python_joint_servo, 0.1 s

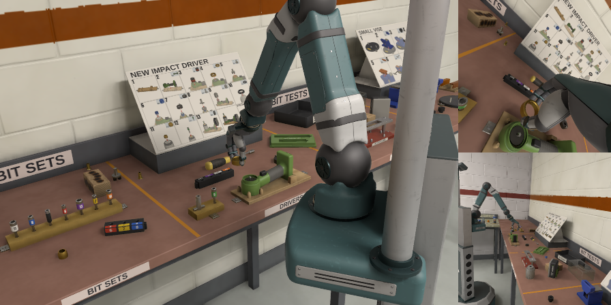R joints 43 15 131 -4 -1, 412 -304 124, -1 -1 -100, 74 -67 0, 36, tips 15 19 124, 21 70 125, 4 70 126. Torso joints 755. Base. Camera -27 878 690, 34 -85 -40, -94 -35 -4
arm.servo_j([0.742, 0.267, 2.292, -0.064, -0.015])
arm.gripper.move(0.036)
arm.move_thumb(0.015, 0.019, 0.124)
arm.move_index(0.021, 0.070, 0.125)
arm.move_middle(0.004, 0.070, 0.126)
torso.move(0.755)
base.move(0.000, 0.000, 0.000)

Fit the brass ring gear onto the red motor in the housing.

arm.servo_j([0.782, 0.244, 2.372, -0.116, -0.023])
arm.gripper.move(0.021)
arm.move_thumb(0.016, 0.032, 0.122)
arm.move_index(0.020, 0.061, 0.123)
arm.move_middle(0.004, 0.066, 0.124)
